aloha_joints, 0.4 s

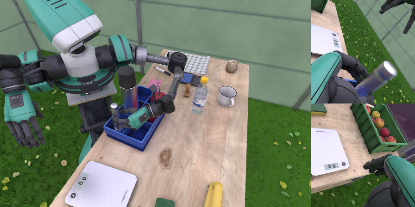R joints 125 62 -78 124 -93 95 -119, 441 -179 229, 0 0 -100, 100 0 0, 96, tips 15 -12 123, 21 106 124, 4 106 125, -13 107 122, -28 104 102. L joints 76 66 -69 109 151 -60 3, 397 80 125, -70 -65 -31, -69 72 4, 27, tips 15 -26 124, 24 -68 125, 6 -68 126, -10 -43 56, -22 -41 51. Torso joints 204. Camera 925 27 707, -65 28 -71, 40 92 0
[1.330, 1.154, -1.209, 1.896, 2.639, -1.042, 0.046, 0.28, 0.015, -0.026, 0.124, 0.024, -0.068, 0.125, 0.006, -0.068, 0.126, -0.010, -0.043, 0.056, -0.022, -0.041, 0.051, 2.186, 1.086, -1.355, 2.162, -1.630, 1.651, -2.077, 1.00, 0.015, -0.012, 0.123, 0.021, 0.106, 0.124, 0.004, 0.106, 0.125, -0.013, 0.107, 0.122, -0.028, 0.104, 0.102, 0.204]

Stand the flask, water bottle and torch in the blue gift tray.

[1.330, 1.154, -1.209, 1.896, 2.639, -1.042, 0.046, 0.52, 0.015, -0.013, 0.124, 0.024, -0.081, 0.125, 0.006, -0.080, 0.126, -0.010, -0.041, 0.060, -0.021, -0.039, 0.055, 2.186, 1.086, -1.355, 2.162, -1.630, 1.651, -2.077, 1.00, 0.015, -0.012, 0.123, 0.021, 0.106, 0.124, 0.004, 0.106, 0.125, -0.013, 0.107, 0.122, -0.028, 0.104, 0.102, 0.204]
